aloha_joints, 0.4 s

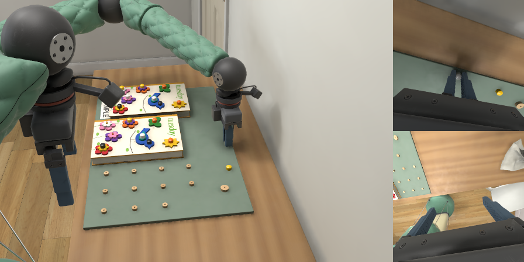R joints 148 79 -111 120 -61 115 -134, 494 -474 342, 0 0 -100, 0 -100 0, 110. L joints 101 22 -104 84 101 -81 60, 865 -6 23, 0 0 -100, 0 -100 0, 13. Torso joints 446. Camera 595 -1037 775, 14 82 -56, 98 -18 -1
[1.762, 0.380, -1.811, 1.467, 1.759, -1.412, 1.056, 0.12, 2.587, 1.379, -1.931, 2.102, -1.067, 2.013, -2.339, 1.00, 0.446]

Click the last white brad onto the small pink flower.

[1.799, 0.414, -1.794, 1.541, 1.777, -1.437, 1.096, 0.00, 2.587, 1.380, -1.931, 2.103, -1.067, 2.014, -2.338, 1.00, 0.446]
